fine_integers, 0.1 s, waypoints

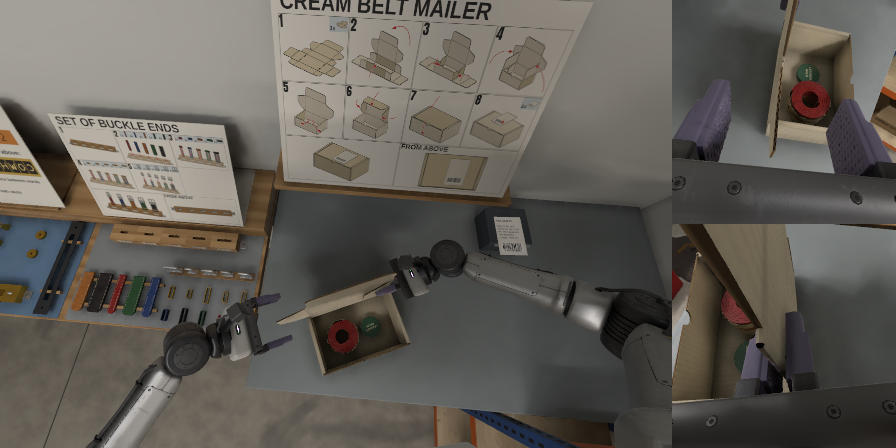R 317 -130 153, -19 89 -42, 98 21 0, 7. L 273 105 233, 18 -89 -43, -98 -20 0, 76. Base. Head -8 69. Camera 215 -8 887, 36 -5 -93, -14 -99 0
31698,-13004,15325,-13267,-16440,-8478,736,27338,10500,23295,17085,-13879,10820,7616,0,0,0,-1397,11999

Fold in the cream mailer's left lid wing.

31678,-13016,15325,-13342,-16478,-8485,0,33078,14001,22742,17075,-13849,10920,7966,-9,-3,8,-1365,12000
